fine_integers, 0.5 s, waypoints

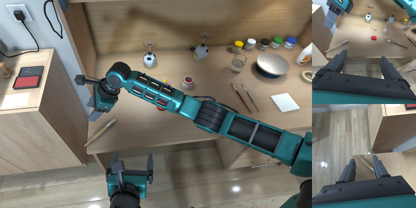R 702 -57 180, 41 39 -83, 76 -65 6, 49. L 469 -13 191, 50 -71 -50, -82 -57 0, 94. Camera 294 125 771, 34 -48 -81, -80 -60 2
70245,-5740,17996,-25581,-12135,-8298,4850,46884,-1303,19066,21079,-11010,12263,9377

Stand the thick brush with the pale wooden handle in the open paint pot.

70243,-5771,11584,-25580,-12154,-8288,4850,46911,-1297,12721,21082,-11009,12261,9377
